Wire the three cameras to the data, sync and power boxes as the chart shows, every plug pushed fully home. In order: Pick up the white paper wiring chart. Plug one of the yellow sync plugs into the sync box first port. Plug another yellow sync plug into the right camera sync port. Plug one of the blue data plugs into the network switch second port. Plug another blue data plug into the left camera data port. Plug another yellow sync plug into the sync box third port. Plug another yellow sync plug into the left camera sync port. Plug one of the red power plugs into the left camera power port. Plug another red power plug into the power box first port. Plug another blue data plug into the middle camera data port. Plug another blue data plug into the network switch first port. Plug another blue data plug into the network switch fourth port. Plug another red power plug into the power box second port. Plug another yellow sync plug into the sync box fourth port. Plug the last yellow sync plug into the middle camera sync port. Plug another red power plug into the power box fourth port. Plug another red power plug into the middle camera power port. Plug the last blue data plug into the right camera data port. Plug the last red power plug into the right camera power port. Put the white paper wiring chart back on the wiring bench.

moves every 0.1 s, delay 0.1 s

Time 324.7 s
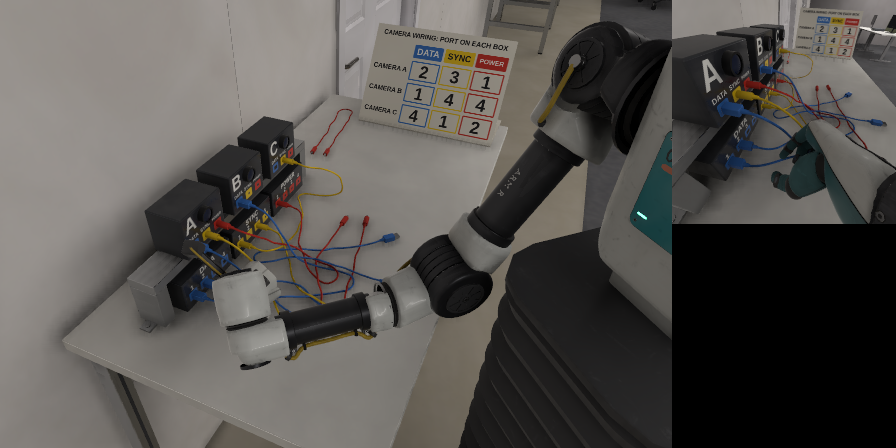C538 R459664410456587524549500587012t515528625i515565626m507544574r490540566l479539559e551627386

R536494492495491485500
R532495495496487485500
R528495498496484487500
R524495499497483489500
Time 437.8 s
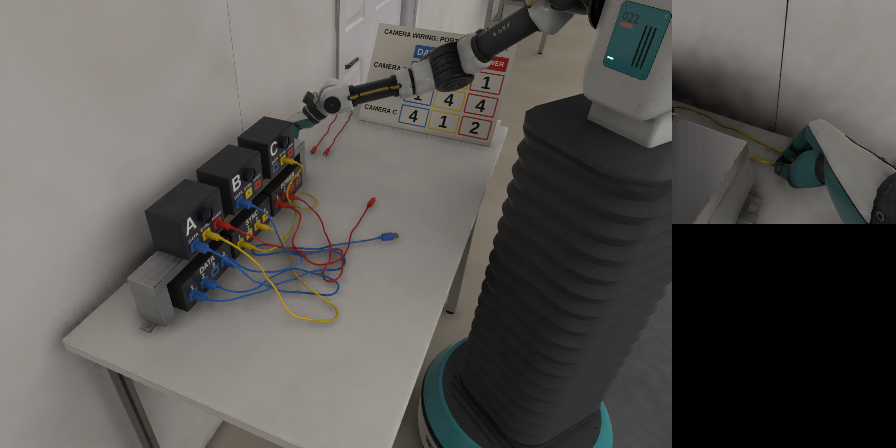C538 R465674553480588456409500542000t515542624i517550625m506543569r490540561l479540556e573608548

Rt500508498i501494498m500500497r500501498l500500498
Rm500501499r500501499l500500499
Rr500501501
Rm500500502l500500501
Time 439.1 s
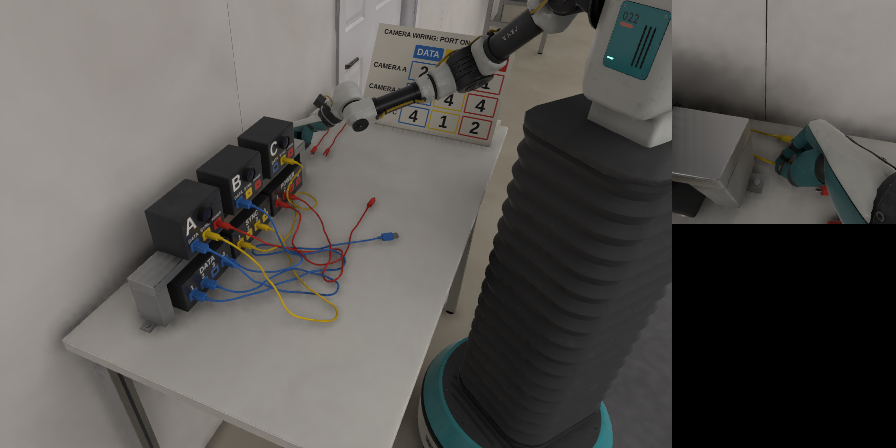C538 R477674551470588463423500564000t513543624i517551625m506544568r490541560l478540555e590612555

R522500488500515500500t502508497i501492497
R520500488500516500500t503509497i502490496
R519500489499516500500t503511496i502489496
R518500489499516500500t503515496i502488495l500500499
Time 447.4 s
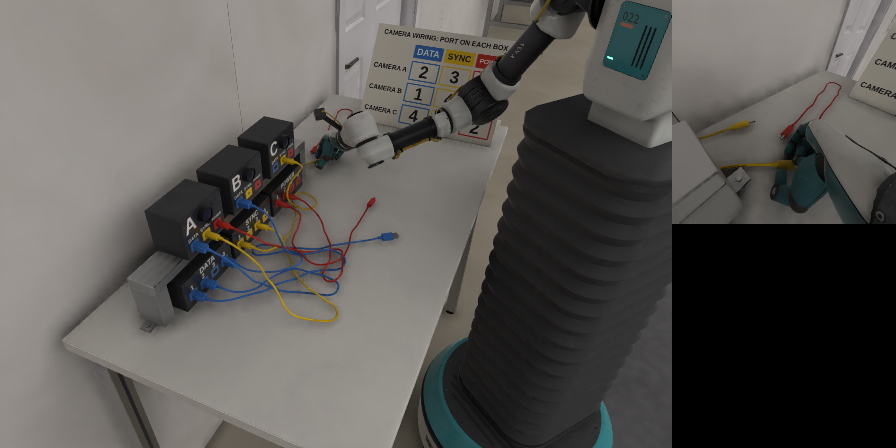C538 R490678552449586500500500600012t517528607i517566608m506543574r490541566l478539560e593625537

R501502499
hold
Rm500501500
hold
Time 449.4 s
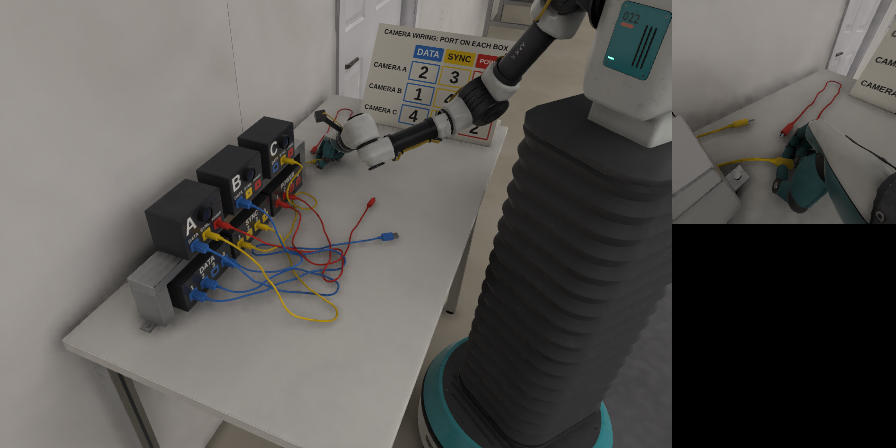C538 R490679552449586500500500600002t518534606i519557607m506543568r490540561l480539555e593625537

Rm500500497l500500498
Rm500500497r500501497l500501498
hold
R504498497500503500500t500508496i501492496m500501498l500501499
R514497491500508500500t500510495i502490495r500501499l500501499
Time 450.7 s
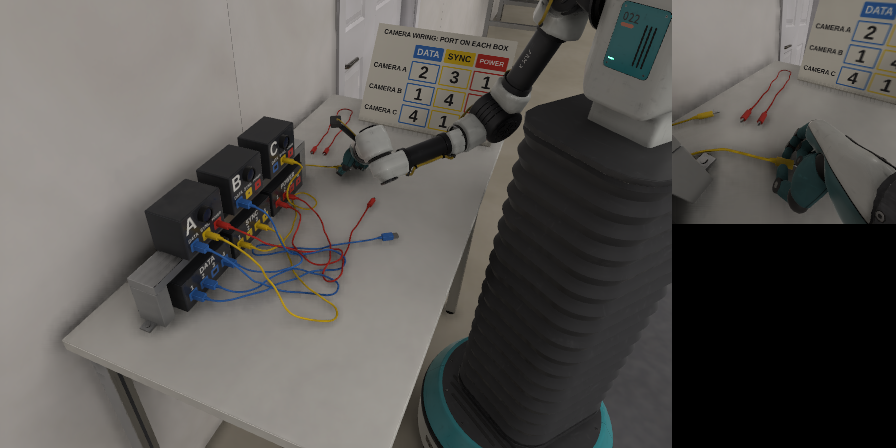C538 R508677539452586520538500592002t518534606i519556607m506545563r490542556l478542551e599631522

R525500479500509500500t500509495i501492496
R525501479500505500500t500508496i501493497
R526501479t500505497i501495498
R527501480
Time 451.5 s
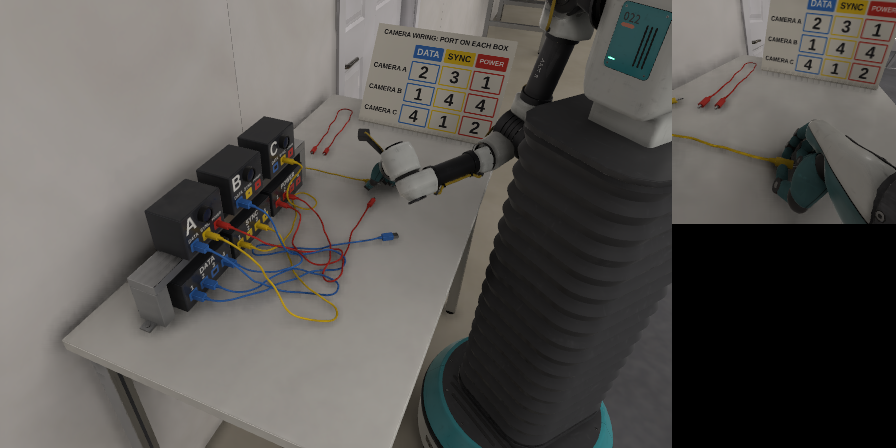C538 R526679526455586524547500588002t518534607i519556608m506545563r489543556l478542551e611635513

hold
hold
R500498499
Rt500503498i501497498
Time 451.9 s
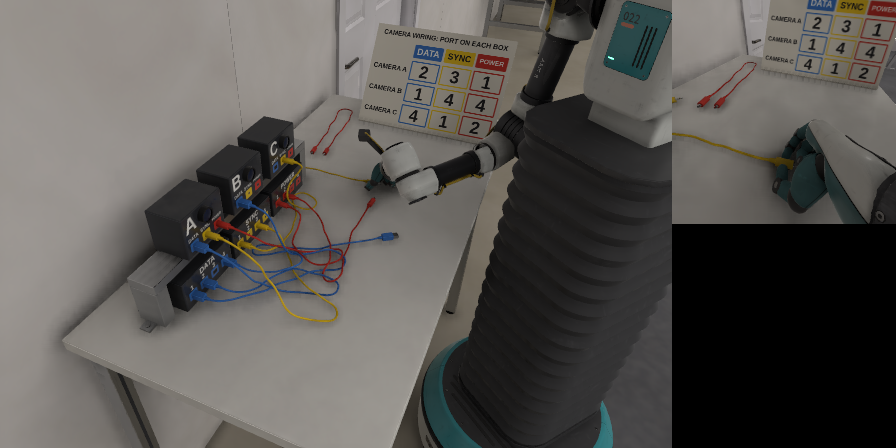C538 R526679526455586524547500588002t518534607i519556608m506545563r489543556l478542551e611634513

Rt500501500i500499500
Rt500498500i500501500
Rt500496500i499503500
Rt500493499i499509499m500499502r500499501l500499501
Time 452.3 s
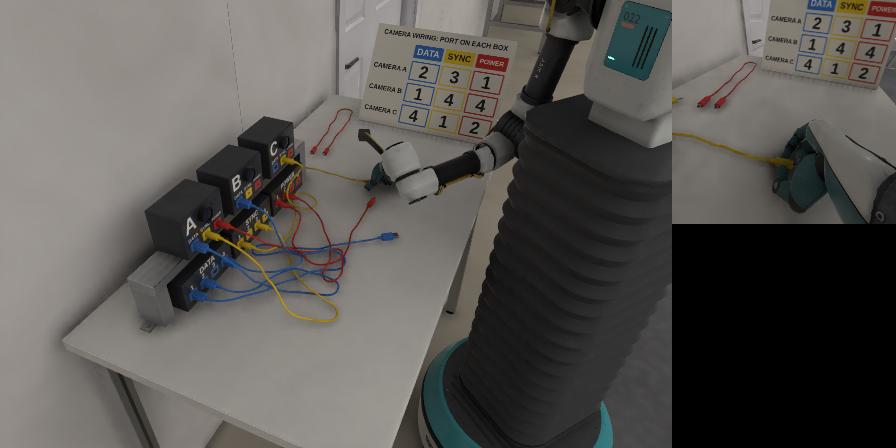C538 R526679526455586524547500588004t518532607i519558609m506545563r489543556l478542551e611634513

Rt500493500i499509499m500499505r500500503
Rt499498500i499505500m500500506r500499504l501498505
Rt500501500i500501500m500500506r501497505l501499504
R501497499m500500506r500498506
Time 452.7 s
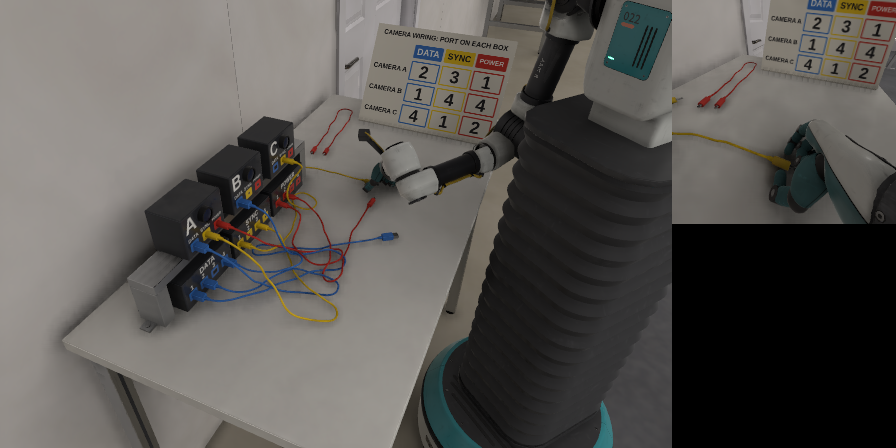C538 R526679526455586524547500588014t518526607i517566608m506544568r490542559l478540554e611634513

R501491499t500501500m500499505l500500502
R501488499r500501503
R500491499r500500502l500500502
Rm500500501
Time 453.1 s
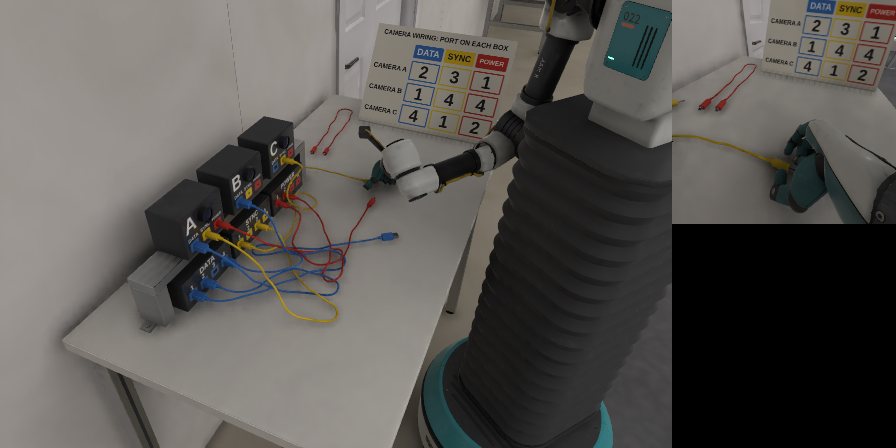C538 R526676526455586524547500588012t518528607i518566608m506543574r490541565l478539557e611634513

Rl501500502
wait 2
Rl500500501
R500494499
R500482500500499499500
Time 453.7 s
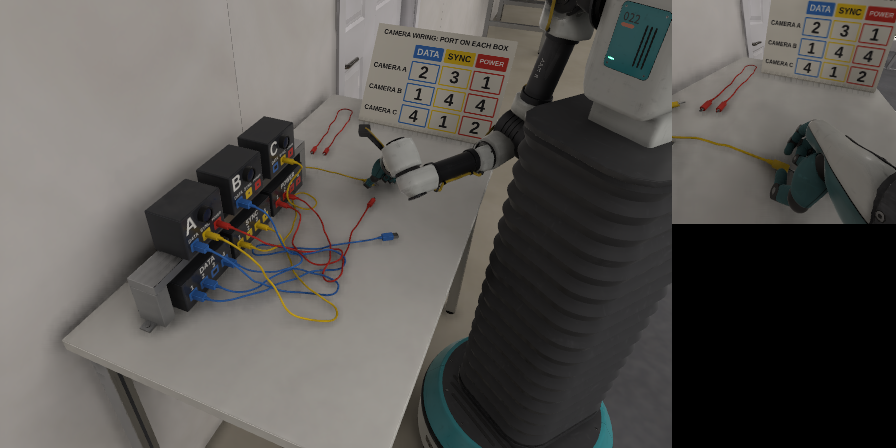C538 R526675525455586524547500588012t518528607i518566608m506543574r490540566l478539559e611634513

R501473500499496497500
R503473500498490494500
R503479501496485492500
R503485502495483491500
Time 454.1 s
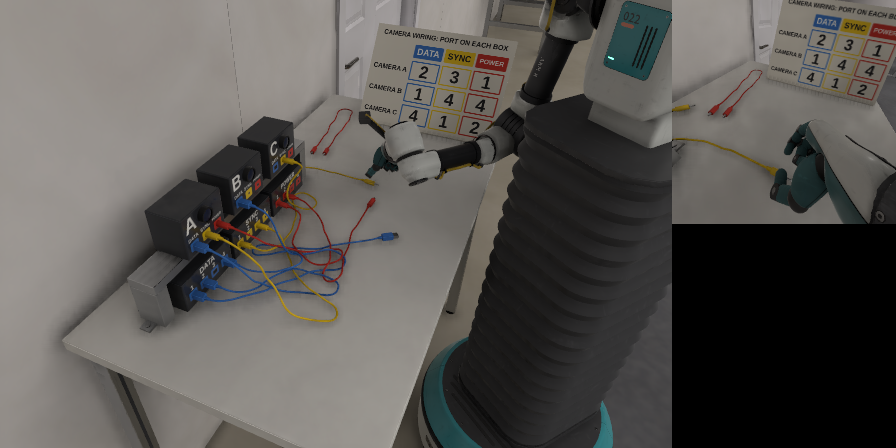C538 R526666526458589516537500593012t518528607i518566608m506543574r490540566l478539559e612634518

R503489502495483490500
R503491502495483490500
R502493502496482490500
R502495502496482491500
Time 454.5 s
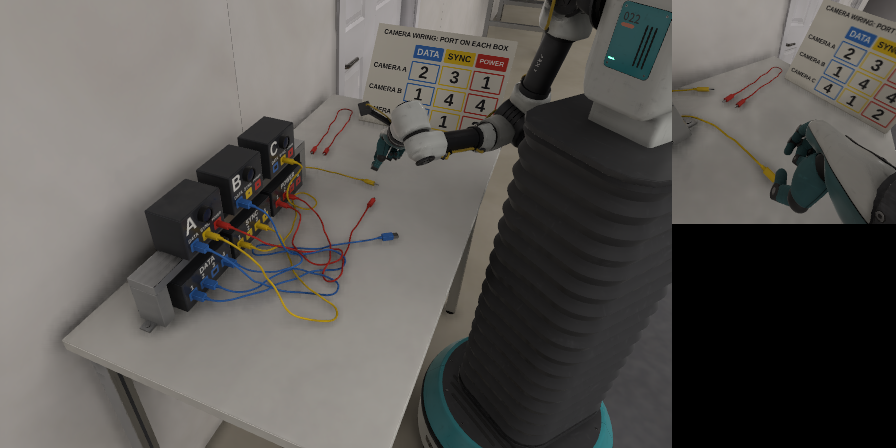C538 R528663526469595501514503599012t518528607i518566608m506543574r490540566l478539559e613632527

R502495502496482491500
R502496503497482490500
R501496504498482490500
R501497504498482491500
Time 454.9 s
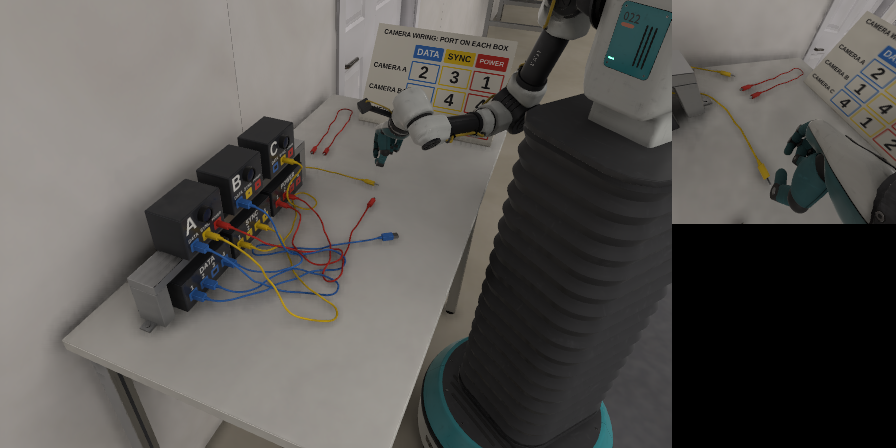C538 R529662527483598491490507599012t518528607i518566608m506543574r490540566l478539559e613628538

R500496504498482491500
R499497504498481491500
R498497504498481491500
R498498504499482492500
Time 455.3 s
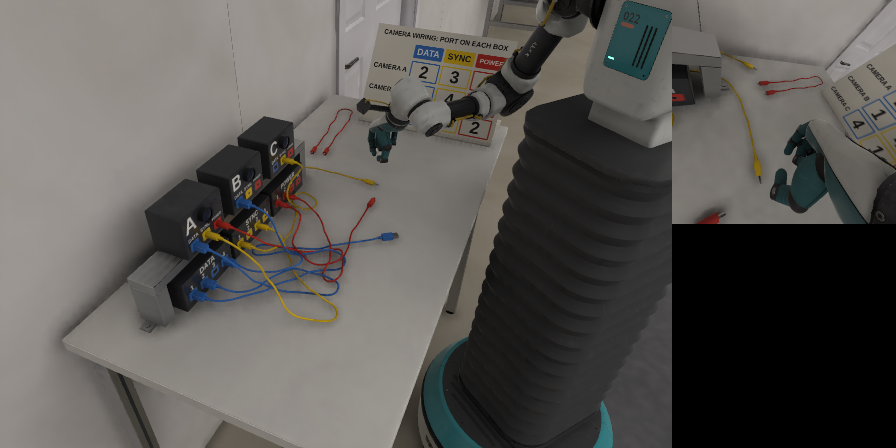C538 R529662529498599485466513593012t518528607i518566608m506543574r490540566l478539559e610621551

R498497503499482492500
R498498503499481491500
R497498503499481491500
R496498504499481492500
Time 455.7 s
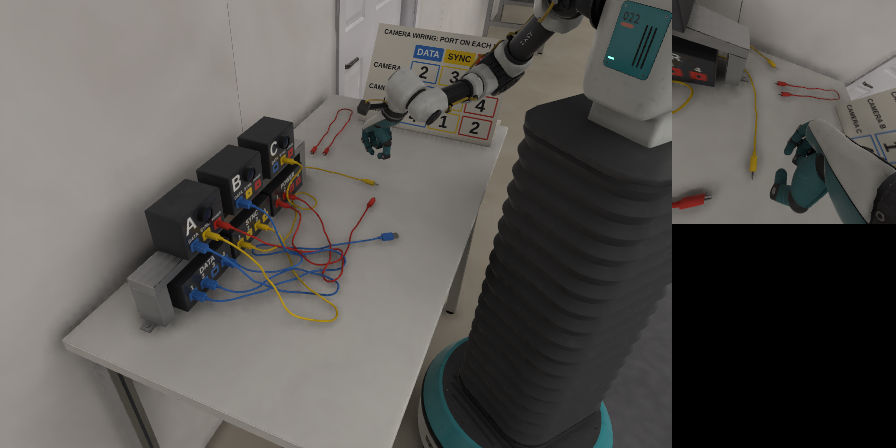C538 R529661531513598486445519581012t518528607i518566608m506543574r490540566l478539559e605612561

R495498503498482492500
R495498503498482491500
R495498502497482491500
R495498502497481492500
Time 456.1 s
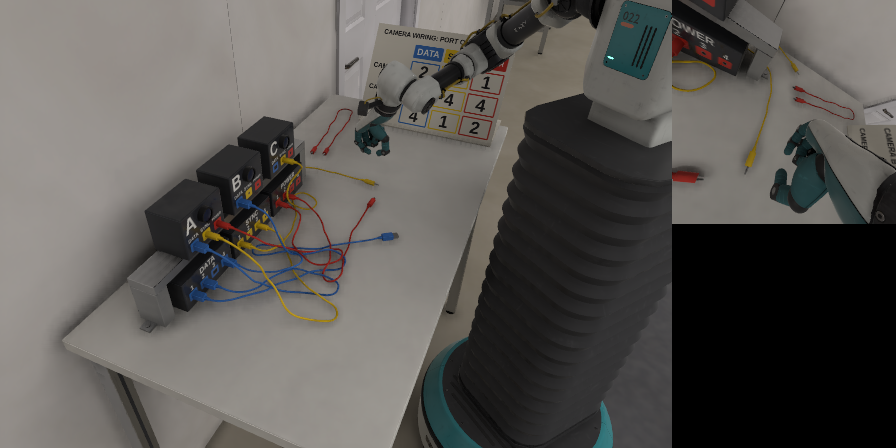C538 R528661533528595488430529565012t518528607i518566608m506543574r490540566l478539559e599601570

R495499502497481492500
R495499502496482492500
R495499502495482492500
R495499502494482493500
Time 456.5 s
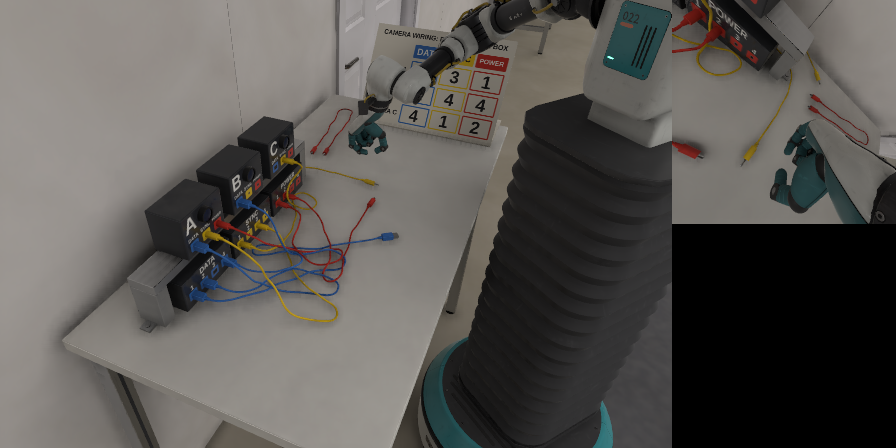C538 R527661535541591492419541543012t518528607i518566608m506543574r490540566l478539559e592590574

R495501501494482493500
R495501501493482494500
R494501500492482495500
R494501501492481496500
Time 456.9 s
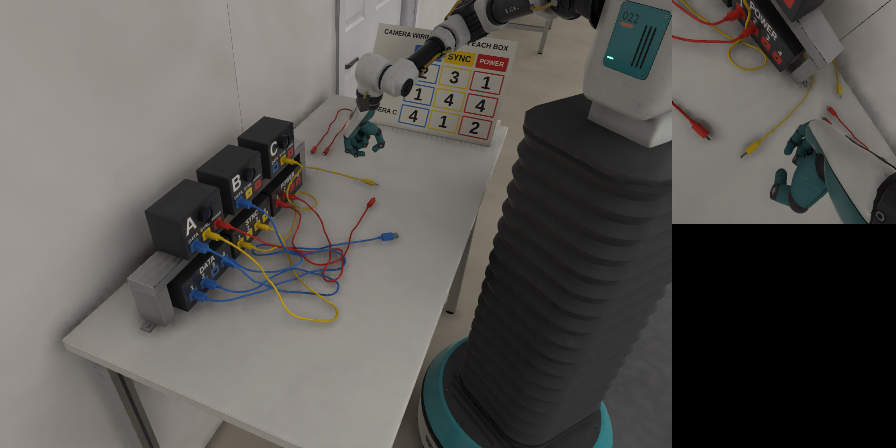C538 R525661536551586495416551518012t518528607i518566608m506543574r490540566l478539559e589585575

R495502500491482497500
R495502499490482498500
R495501499490483499500
R495502499489483499500
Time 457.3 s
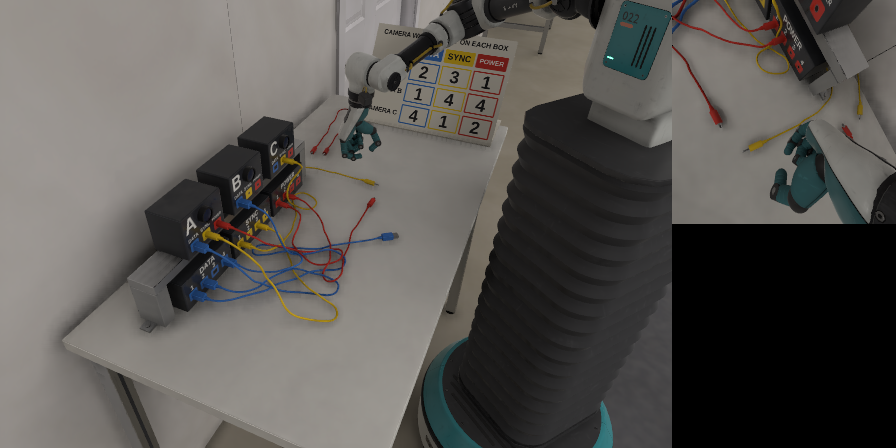C538 R523663536555584497417554486012t518528607i518566608m506543574r490540566l478539559e587585575

R496502499489483500500
R496502497488483501500
R496502497487484502500
R496502496487484502500
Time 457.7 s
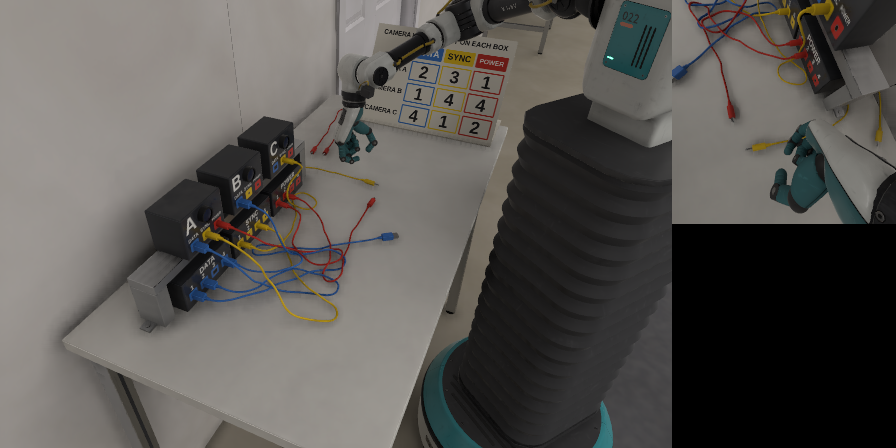C538 R521664535555584496423548459012t518528607i518566608m506543574r490540566l478539559e585586574

R497502496487484503500
R497502495486485504500
R497501495486486504500
R497501494486486505500
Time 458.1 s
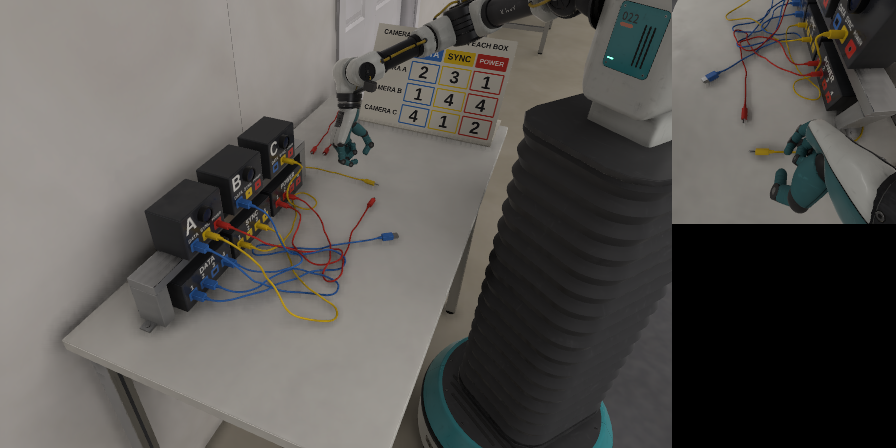C538 R519665533552585491431535436012t518528607i518566608m506543574r490540566l478539559e584589571

R498500494485487505500
R498500494485488506500
R499500494485488506500
R498499494486489506500
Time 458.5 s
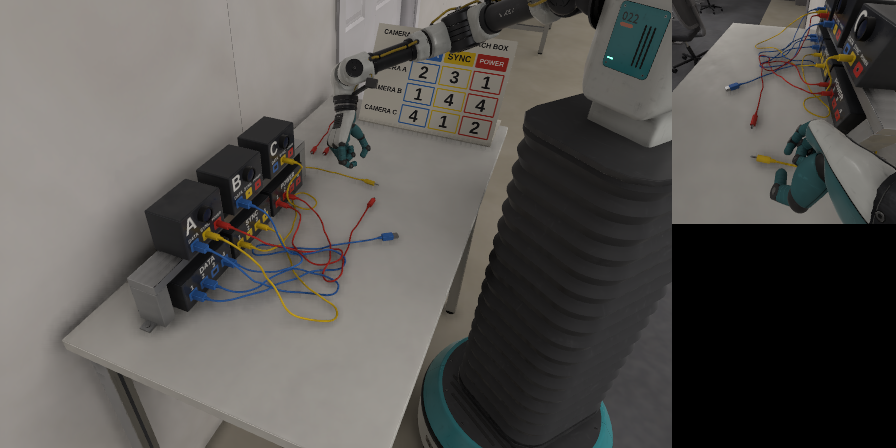C538 R518666531548586483440517422012t518528607i518566608m506543574r490540566l478539559e582593568

R499499494487491505500
R500498495490493504500
R501498495492495503500
R500498497
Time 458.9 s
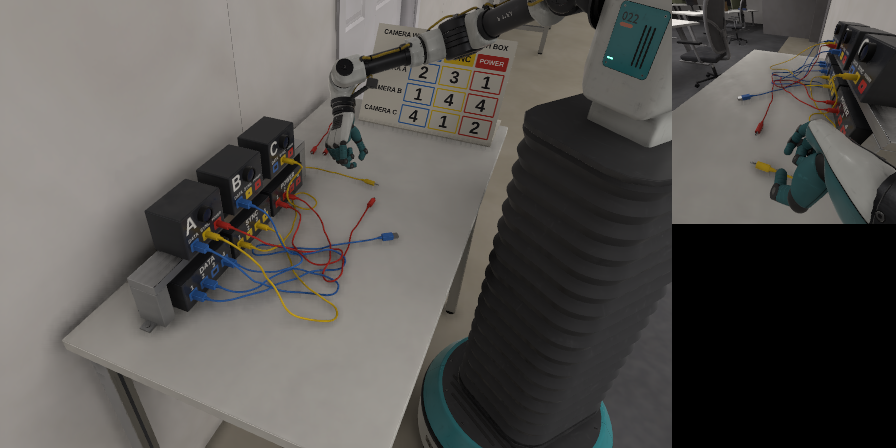C538 R518666529545586475448502414012t518528607i518566608m506543574r490540566l478539559e581596565

hold
R501498499500500501500
R501498499
R501498500500500500500
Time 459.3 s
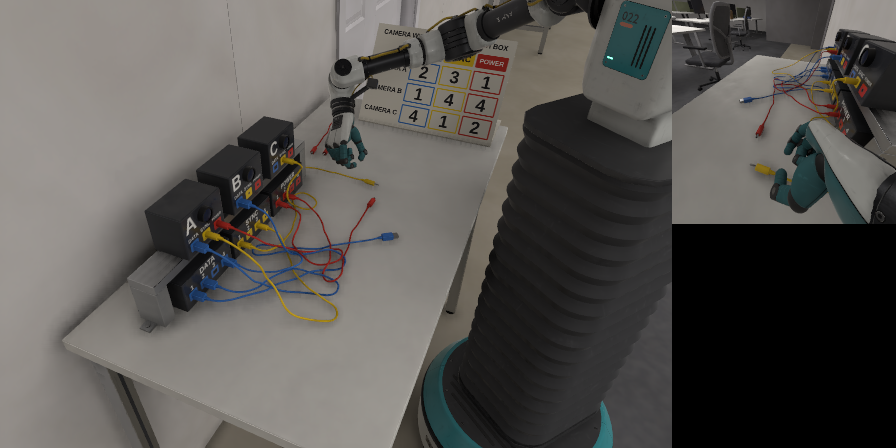C538 R517666529544586474449500414012t518528607i518566608m506543574r490540566l478539559e581596565

hold
hold
R509510494
R517521490500501500500t500503499i500497499m500500499
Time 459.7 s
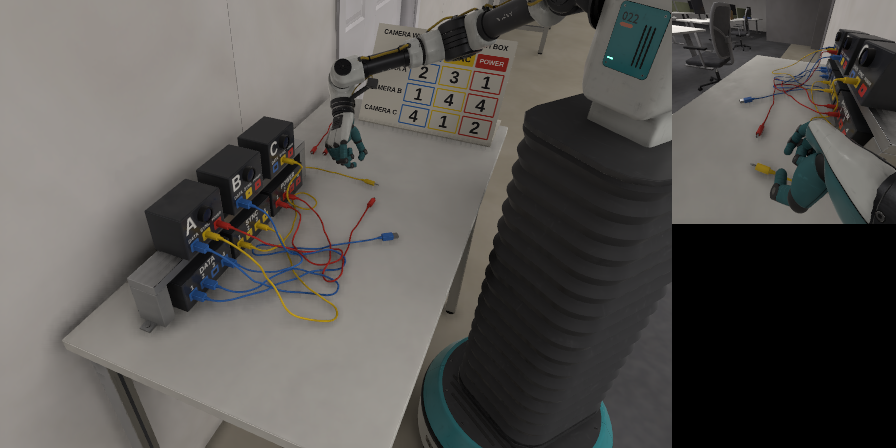C538 R518667529544586474449500414012t518528607i518566608m506543574r490540566l478539559e581596565

R520525488t500501500i500499500m499500500
R515520491t500503499i500497499m500500499l500500499
R509515495t500500501i500500501m500500501l501500500
R504511498
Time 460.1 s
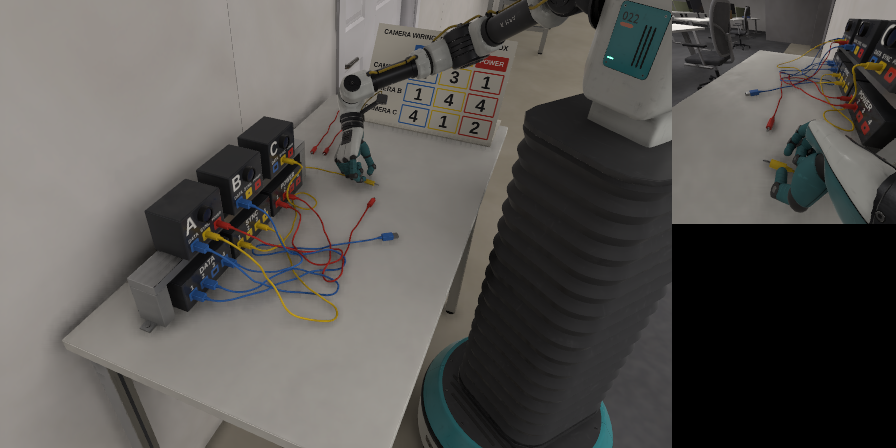C538 R524676525544586473448500414009t518530606i518564607m506543574r490540566l478539559e585601563

R501508499t500499500i500501500m500500501
R500505498
R500502499
hold
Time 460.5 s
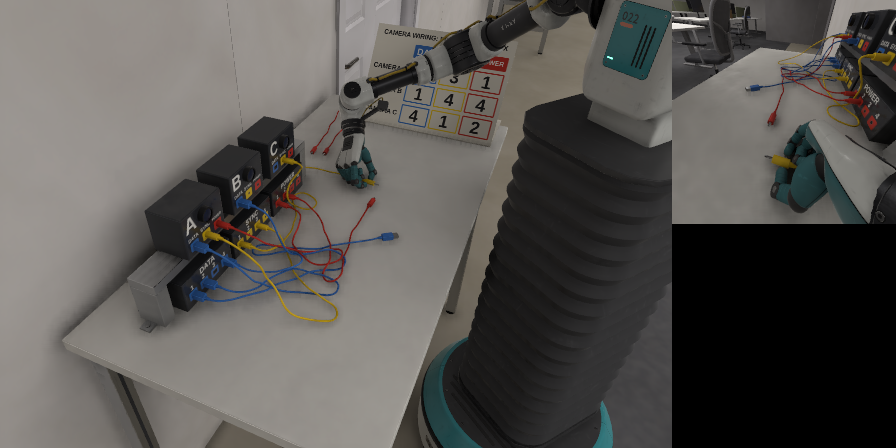C538 R524679525544586473448500414010t518529606i518565607m506543574r490540566l479539559e585603561

hold
hold
Rt499505500i500496500
hold
Ri500496500
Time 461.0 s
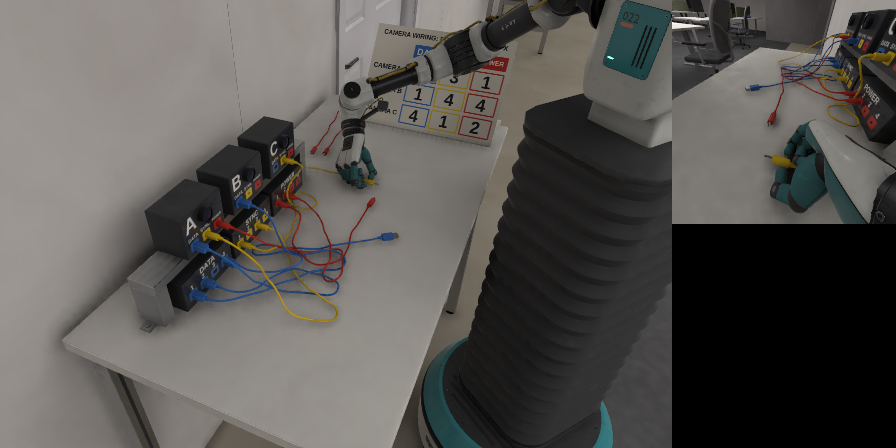C538 R524679525544586473448500414007t518531606i518563607m506543574r490540566l479539559e585603561

Ri501496500
Ri501496500
Rt500499500i501496500
Ri500499500
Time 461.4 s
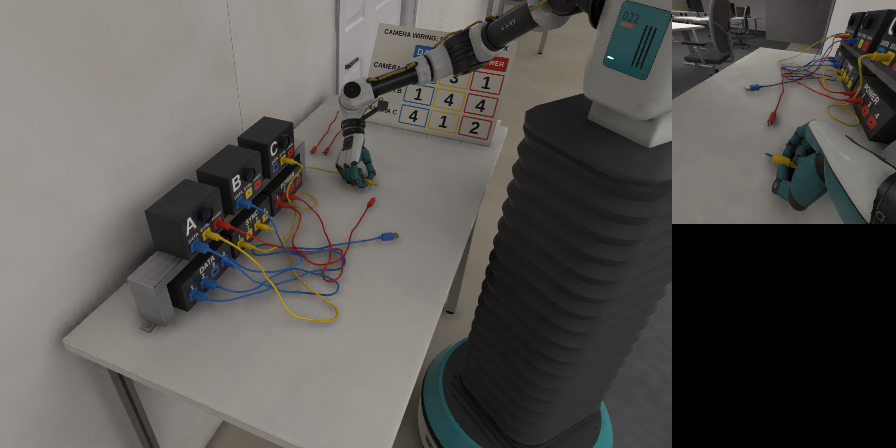C538 R524679525544586473448500414003t518534606i519559608m506543574r490540566l479539559e585603561

Rt500502499i500498498m500500498r500500498l500500499
Rt500505497i500496497m500500497r500500497l500500497
Rt500505498m500500497
Ri500497499m500500497r500500497l501500497
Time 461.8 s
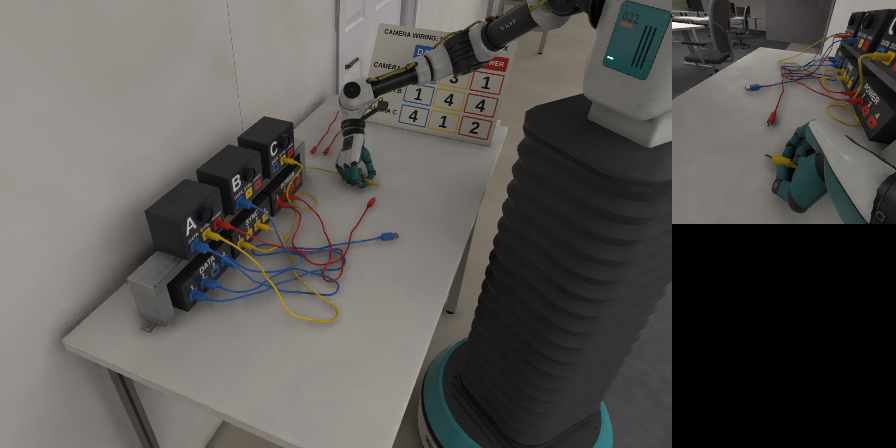C538 R524679525544586473448500414002t518534605i518558607m506543572r490540564l479539557e585603561

Rt500501500i500498500m500500497r500500497
Rm500500497l500500498
Rm500500497r500501498l500501498
Rt500502499i500497499m500500497r500501498
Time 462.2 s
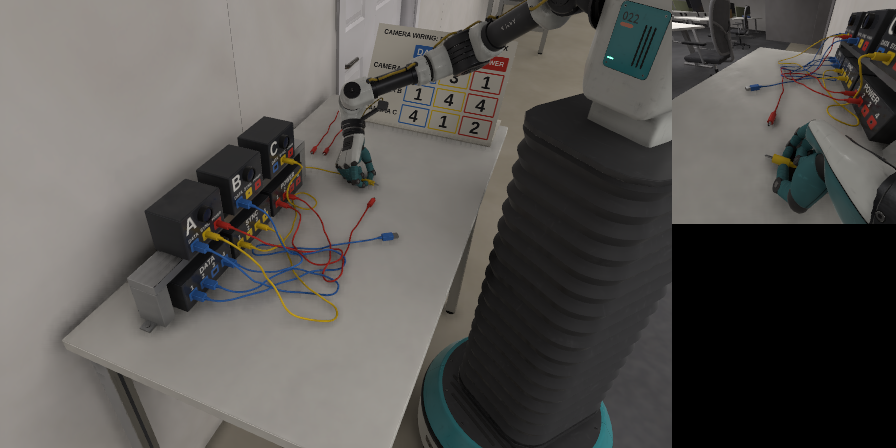C538 R524679525544586473448500414002t518534605i518558607m506544567r490541560l479540554e585603561

Rt500503499r500501498l500501498
Ri501496499m500501498r500501498
Rt501505498i501495498m500501498l500501498
R501496499t501509496i502492496m500501498r500501498
R501492499i501491495
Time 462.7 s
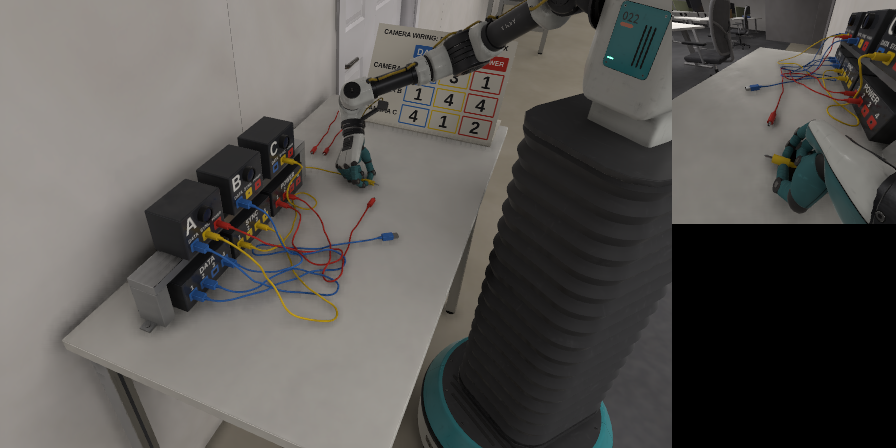C538 R524679525544586473448500414001t518535605i519558607m506545564r490542558l478541552e585603562

R501484499t501507498i501493497m500500498
R501477499t501504499i501496498r499501499
R500471500504502498500
R501471500508504495500
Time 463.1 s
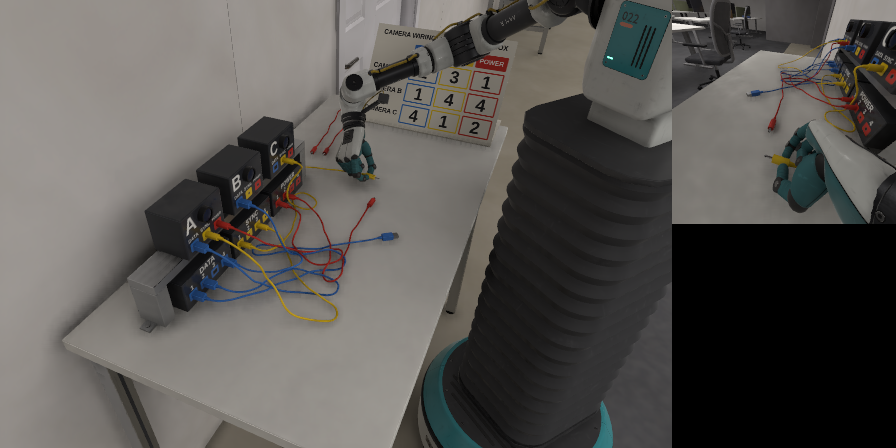C538 R524672525544586474448501415002t518535606i519558608m506545563r490543556l478542551e585597567

R502477500512506492500t500504498
R502485500514508490500t500505497i500494497
R502491500515510490500t501507497i501493497
R502492500515510491500t501504498i501495498m500501500
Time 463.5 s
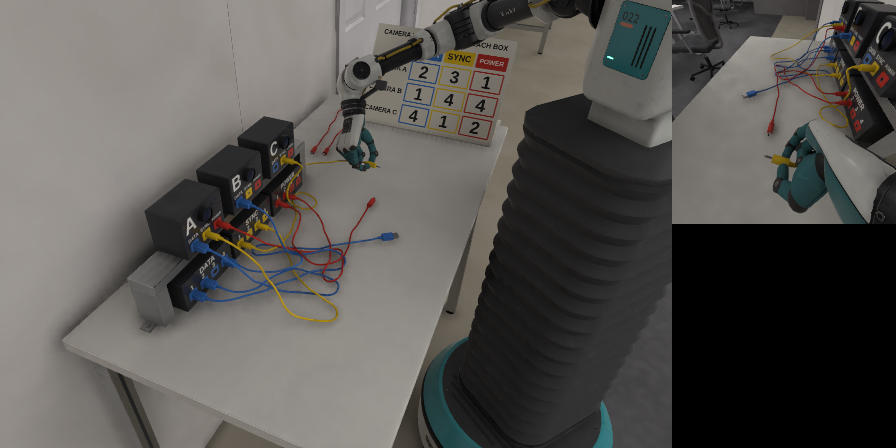C538 R525665526553584484441523423001t518535606i518558608m506545562r490543556l478542551e585590571

R503493499515511492500
R502493499515511492500
R503494499515512492500
R503494498514512493500
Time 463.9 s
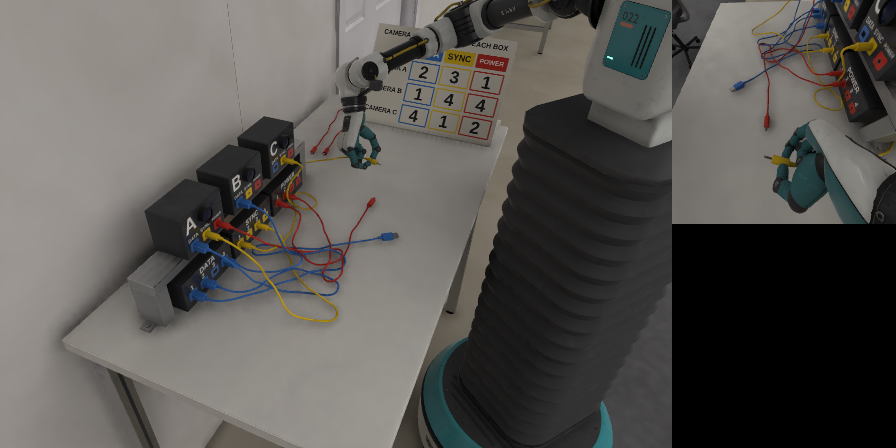C538 R526663527561579493433547442002t518535606i519558608m506545562r490543556l478542551e585590571

R503494497514513494500
R503494496514514494500
R504495496513515495500
R504495496513515495500
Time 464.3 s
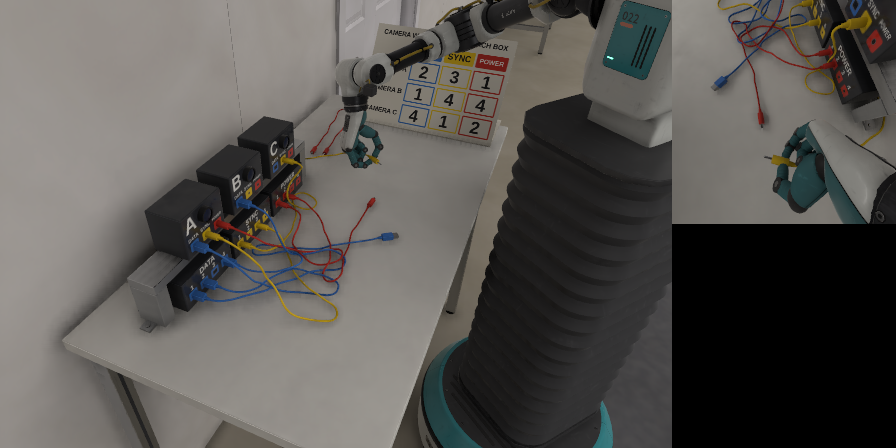C538 R528661526566575495428560465002t518535606i519558608m506545562r490543556l478542551e586593570

R504495495513515495500
R504495494512515496500t500505498i500494497
R504495494511516497500i500495497
R504495493511517497500
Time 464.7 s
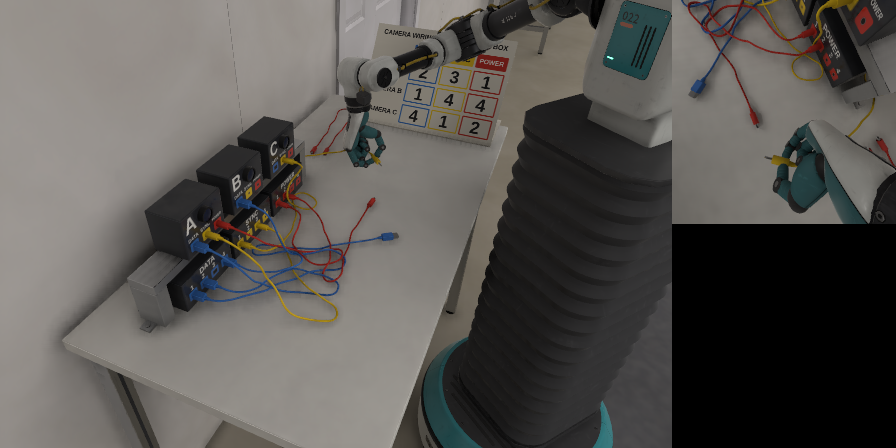C538 R529659524568573492427568492002t517535606i518558608m506545562r490543556l478542551e586598567

R504496492511517498500
R504496491510517499500
R504497491509518499500
R504497490509518499500
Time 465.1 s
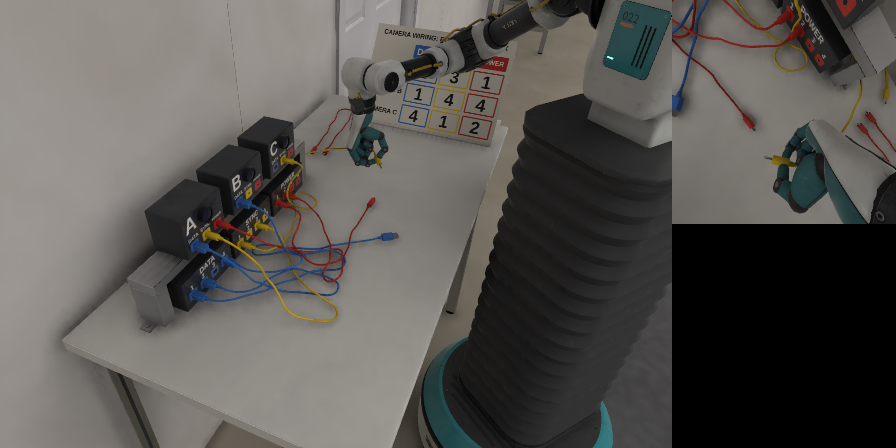C538 R530658520567573484430568519002t517535606i518558608m506545562r490543556l478542551e588604563

R504498490508519500500
R504498489507519501500
R503499489506519502500
R503500488505519503500
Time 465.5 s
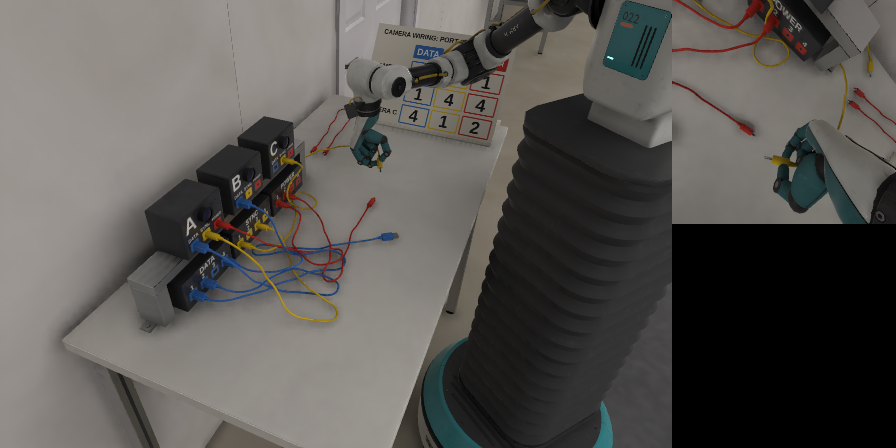C538 R531658517561575476436565540002t517535606i518558608m506545562r490543556l478542551e590610558

R502500488504518503500
R502501488503517503500
R501501489501516504500
R501501490501514504500
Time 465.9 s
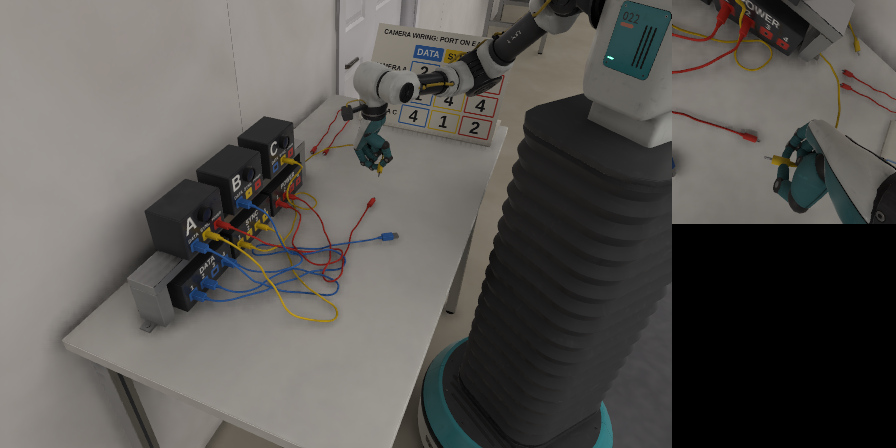C538 R531659512550579465445560557002t517535606i518558608m506545562r490543556l478542551e592614554

R501500494501509503500
hold
hold
hold
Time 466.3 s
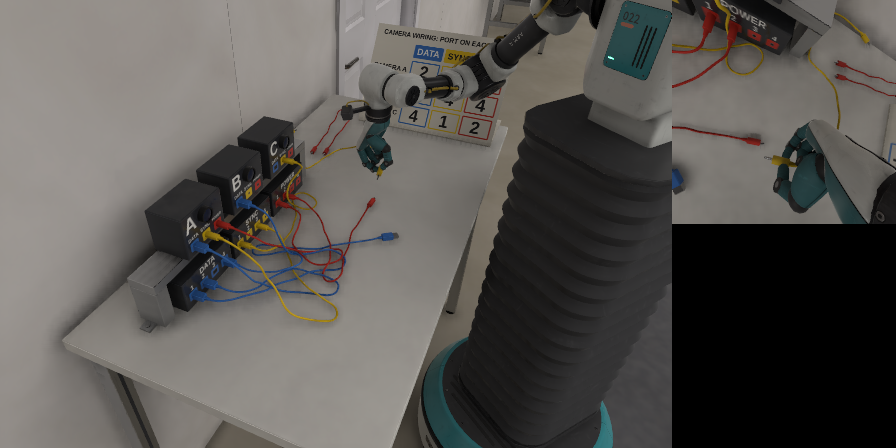C538 R531659511545581462448559562002t517535606i518558608m506545562r490543556l478542551e594616553

hold
B505504500
B515512499
B527521499
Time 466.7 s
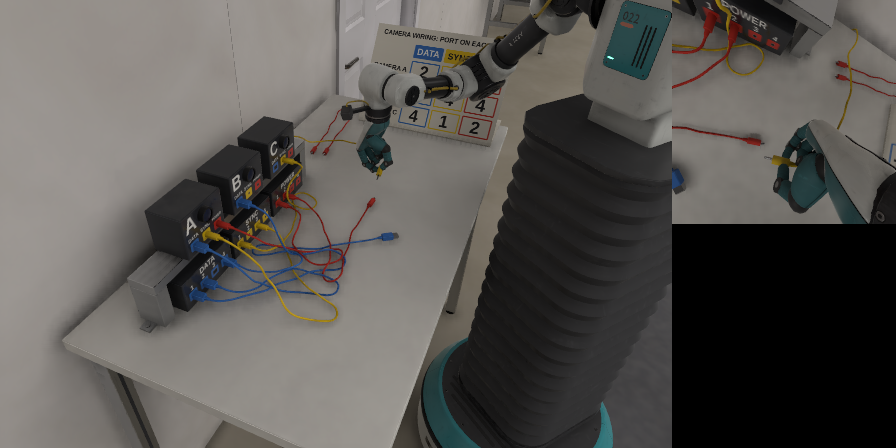C538 R531659509545581462448559562002t517535606i518558608m506545562r490543556l478542551e593616550

B536528499
B542532499
B541532499
B535528499
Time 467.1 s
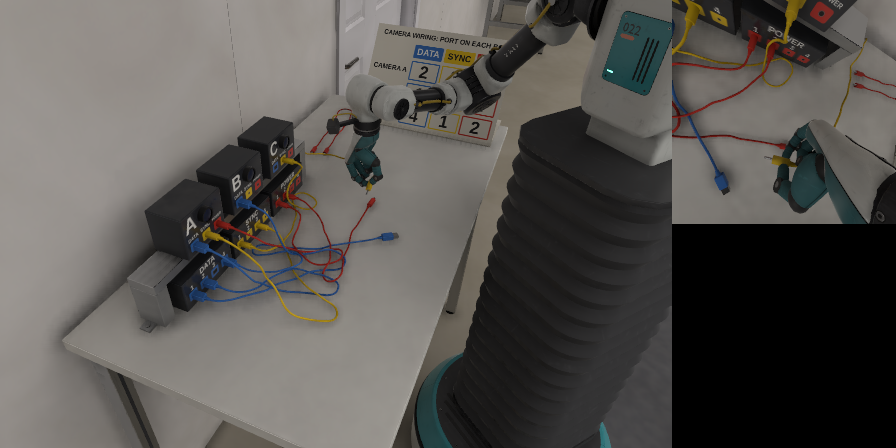C538 R520659486545581462448558562002t517535606i518558608m506545562r490543556l478542551e584616531

B526521499
B514510499
hold
hold
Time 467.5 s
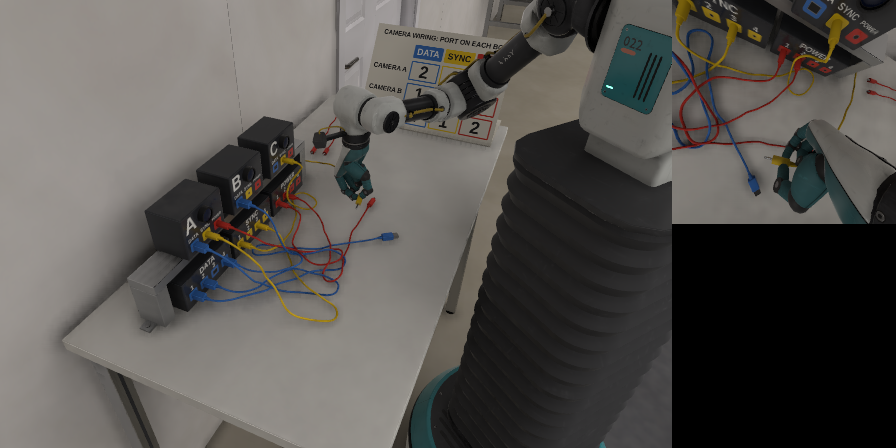C538 R518660481545581462448558562002t517535606i518558608m506545562r490543556l478542551e581614525

hold
hold
hold
hold
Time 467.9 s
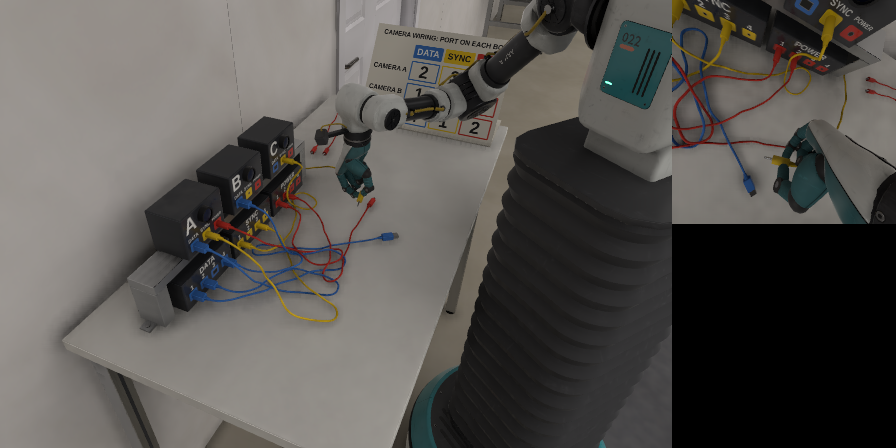C538 R518659482545581462448559562002t517535606i518558608m506545562r490543556l478542551e581616524

hold
hold
hold
hold
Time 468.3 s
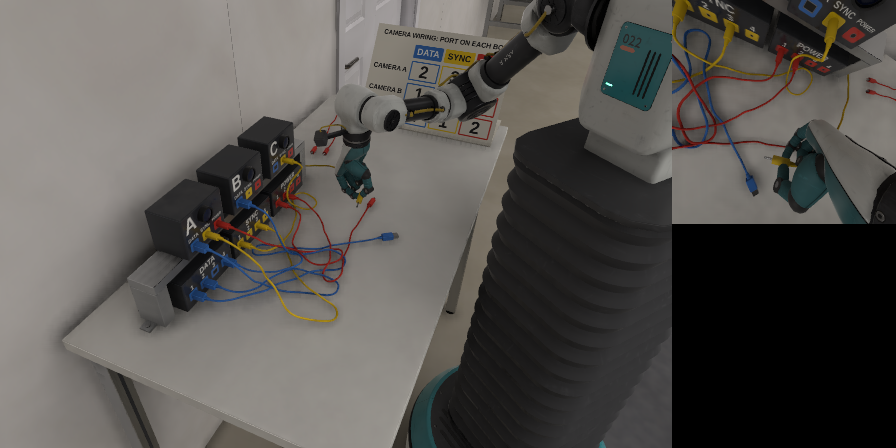C538 R518660482545581462448559562002t517535606i518558608m506545562r490543556l478542551e581615524

hold
hold
hold
hold
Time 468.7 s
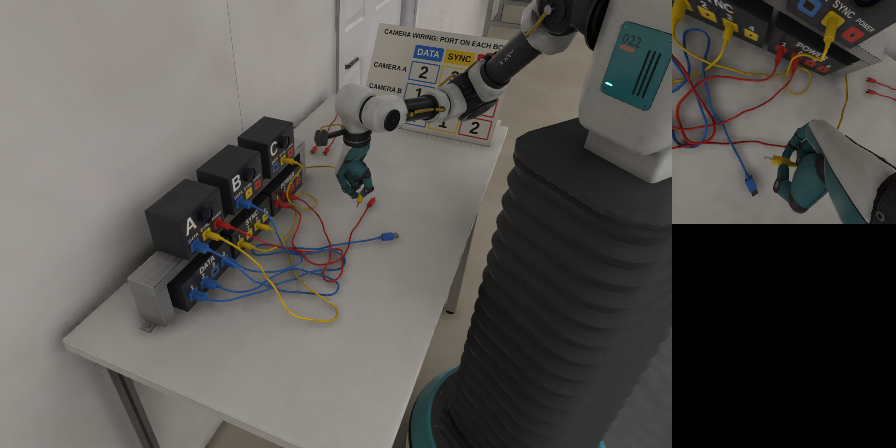C538 R518659482545581462448559562002t517535606i518558608m506545562r490543556l478542551e581616524

R501500496500505502500
R502501493500509504500
R503501489500514505500
R501501486500516507500
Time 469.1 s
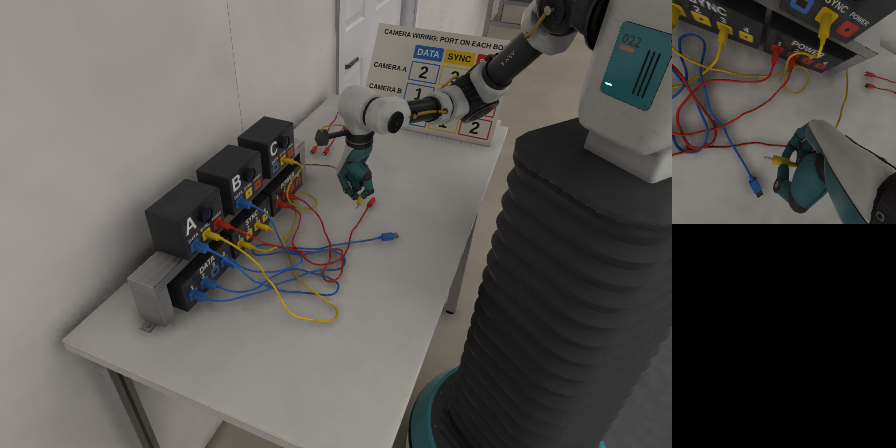C538 R518660480538582457452557567002t517535606i518558608m506545562r490543556l478542551e583617523

R498502485501518508500
R495503484501518509500
R492503485501519509500i501494497
R491503485501519508500i501495498
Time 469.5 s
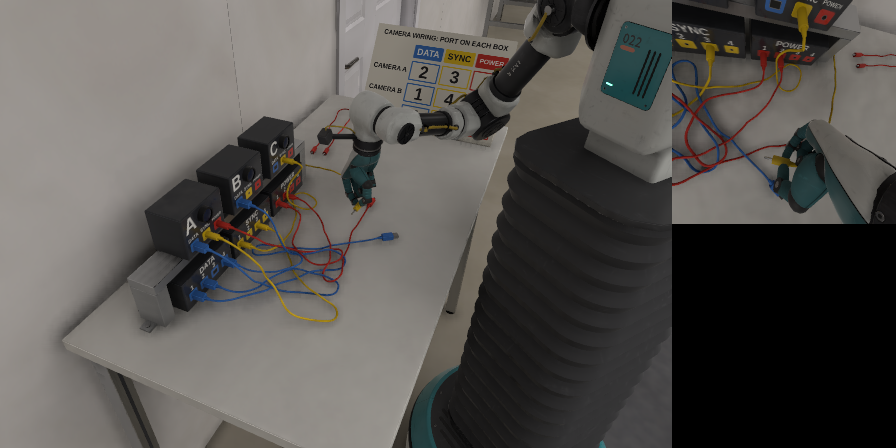C538 R516662474516586451465551578002t517535606i518558608m506545562r490543556l478542551e589625512

R490502485501519508500i501494497
R489501485502519507500i501495497
R489501486502520507500
R489501486502520506500
